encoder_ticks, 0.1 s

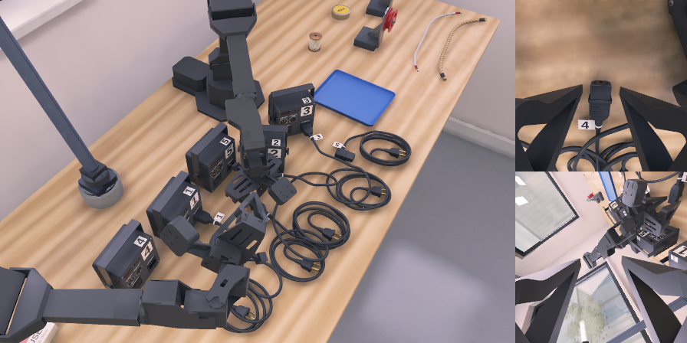R joints 32 40 52 83 80 -152, 437 6 281, -38 92 -13, -41 -29 -87, 48. L joints 46 20 103 1 58 35, 340 175 23, -1 0 -100, 19 98 0, 44. Camera 700 -362 928, -34 53 -78, 84 54 0
2417,2505,2641,2993,2957,318,48,2574,2274,3223,2055,2704,2445,44

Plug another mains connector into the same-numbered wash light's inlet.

2417,2505,2641,2993,2957,318,48,2574,2279,3225,2055,2698,2446,44
